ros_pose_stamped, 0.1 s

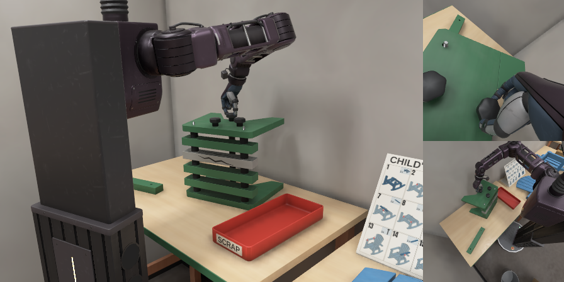R 522 -72 1043, -12 -23 -97, 43 86 -26, 19, tips 12 17 104, 13 61 105, 5 38 53, -9 34 48, -18 34 43. Base. Camera -636 -665 1290, 83 49 -26, 50 -87 -4
pose: {position: {x: 0.5220, y: -0.0720, z: 1.0431}, orientation: {x: -0.229, y: -0.965, z: 0.127, w: 0.030}}
gripper: {position: 0.0190}
thumb: {thumb_x: 0.0121, thumb_y: 0.0175, thumb_z: 0.1042}
index: {index_x: 0.0128, index_y: 0.0605, index_z: 0.1047}
middle: {middle_x: 0.0051, middle_y: 0.0377, middle_z: 0.0529}
ring: {ring_x: -0.0086, ring_y: 0.0342, ring_z: 0.0479}
little: {little_x: -0.0179, little_y: 0.0342, little_z: 0.0431}
base: {forward: 0.0000, left: 0.0000, turn_left: 0.000}

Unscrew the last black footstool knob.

pose: {position: {x: 0.5202, y: -0.0720, z: 1.0425}, orientation: {x: 0.038, y: -0.991, z: 0.130, w: -0.005}}
gripper: {position: 0.0039}
thumb: {thumb_x: 0.0141, thumb_y: 0.0295, thumb_z: 0.1022}
index: {index_x: 0.0145, index_y: 0.0482, index_z: 0.1020}
ring: {ring_x: -0.0085, ring_y: 0.0350, ring_z: 0.0472}
little: {little_x: -0.0178, little_y: 0.0350, little_z: 0.0432}
